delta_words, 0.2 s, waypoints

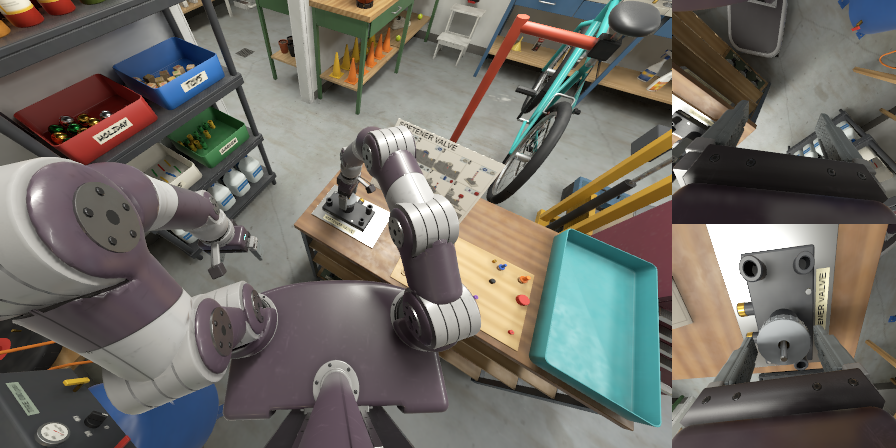R 49 747 525, -1 100 -1, -47 -1 -88, 80. L -256 577 221, 0 100 0, -100 0 -3, 94. Base. Camera 857, 0 88 48, 100 0 0

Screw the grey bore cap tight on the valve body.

R right 0 ccw 29 L right 0 B500500500
